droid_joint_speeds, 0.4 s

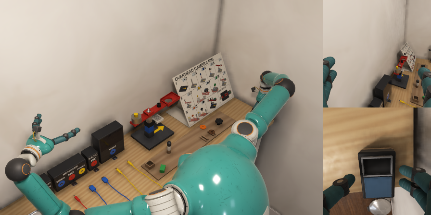R joints 105 111 -138 64 -53 64 -127, 233 -753 60, -2 0 -100, -10 -100 0, 70, tips 0 -44 146, 12 43 147, -12 43 146. L joints 56 50 39 93 103 -97 62, 465 343 472, 50 -87 -7, -87 -49 -11, 126, tips 0 75 145, 12 -74 147, -12 -74 147. Torso joints 475. Base. Camera -445 738 1297, 55 -56 -62, -70 -71 2

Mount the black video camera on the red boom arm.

[-0.05, -0.04, -0.04, 0.00, 0.08, -0.06, -0.03, 0.49, 0.000, 0.011, 0.000, 0.000, -0.011, 0.000, 0.000, -0.011, 0.000, 0.00, 0.00, 0.00, 0.00, 0.00, 0.00, 0.00, 0.00, 0.000, 0.000, 0.000, 0.000, 0.000, 0.000, 0.000, 0.000, 0.000, 0.000, 0.000, 0.000, 0.000]
